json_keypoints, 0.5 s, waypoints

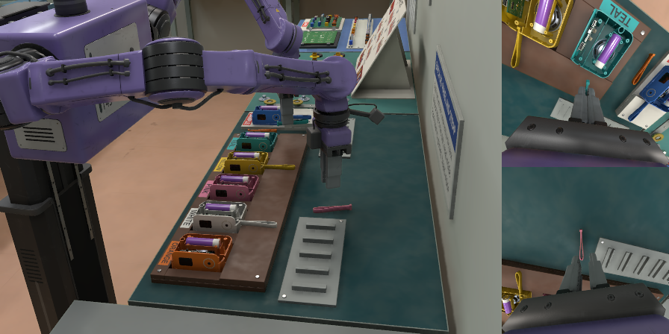R 546 48 82, -1 -1 -100, 49 -87 0, 18. L 383 341 89, 0 0 -100, -40 92 0, 4. Base. Camera 723 -953 618, -29 85 -44, 95 30 -6
{"right": {"points": [547.3, 49.1, 202.1, 536.7, 64.8, 82.1, 555.4, 31.6, 82.1]}, "left": {"points": [382.8, 340.1, 208.6, 378.2, 351.9, 88.6, 387.9, 329.5, 88.6]}, "base": [0.0, 0.0, 0.000]}

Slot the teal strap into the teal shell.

{"right": {"points": [560.8, 65.0, 156.1, 554.4, 83.0, 36.1, 566.6, 46.9, 36.1]}, "left": {"points": [370.6, 310.1, 180.4, 369.8, 320.1, 60.4, 371.6, 300.2, 60.4]}}
